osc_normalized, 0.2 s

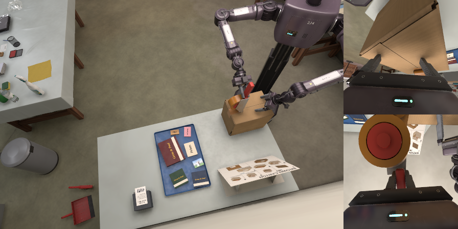R 647 -164 431, 75 55 -38, -63 77 -12, 22. L 548 -51 249, -3 -58 -81, 100 -5 0, 109. Base. Camera 1377 -203 1492, -36 -28 -89, -43 90 -10

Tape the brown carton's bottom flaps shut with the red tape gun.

[-0.098, 0.113, 0.007, -0.067, -0.049, -0.004, 1.00, 0.000, 0.000, 0.000, 0.000, 0.000, 0.000, -0.99, 0.000, 0.000, 0.000]
